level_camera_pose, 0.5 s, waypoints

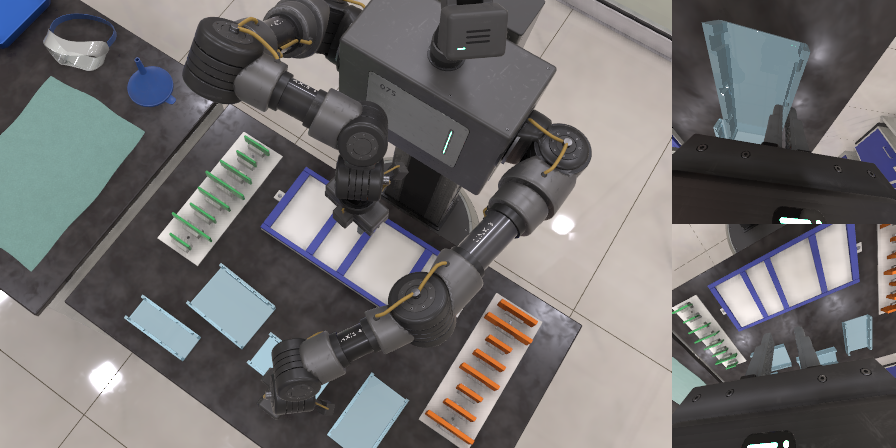R 45 1155 403, 0 100 0, 72 0 -70, 30. L -107 1385 122, -20 97 14, -60 0 -80, 6. Base. Camera 1454, 1 95 32, 100 -1 0
R511789351500600500572500430030 L473846281480597514440500420006 B500500500

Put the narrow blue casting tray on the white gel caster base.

R470812337500600500521500402030 L504841304496596527405504470000
